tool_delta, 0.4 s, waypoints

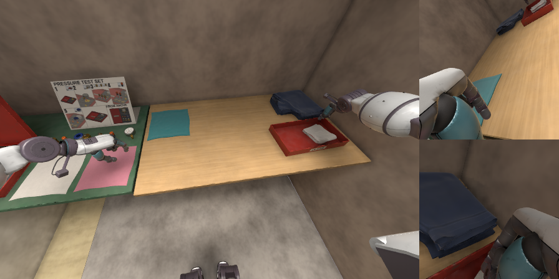R 703 608 680, -11 99 11, 71 0 71, 0, tips 30 55 100, 26 59 154, 8 54 93. L -423 559 377, 8 97 22, -68 21 -70, 25, tips 21 -27 153, 22 -90 155, 9 -54 93. Base. Camera 700, 0 77 64, 100 0 0

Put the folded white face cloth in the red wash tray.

R509505540494504537500t500500500i500500500m500500500 L500500500500500500501t500500500i500500500m500500500 B500500500
